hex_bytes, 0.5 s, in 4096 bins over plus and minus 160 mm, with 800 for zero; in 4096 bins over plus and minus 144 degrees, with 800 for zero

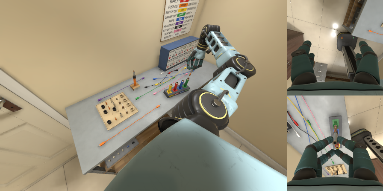R 342 393 597, -9 100 -2, 33 1 -94, 6, tips 19 -11 130, 19 12 130, -19 6 128, -19 -6 128. L -433 292 -78, 0 100 0, 62 0 78, 112, tips 19 66 131, 19 -66 131, -19 -66 131, -19 66 131. Base. Head -52 50. Camera 619, 0 76 65, 100 0 0

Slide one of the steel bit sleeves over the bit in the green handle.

8348119D7800800800FFF800800800800800800800800800800800800800800800800800800000800800800800800800800800800800800800800800800800800
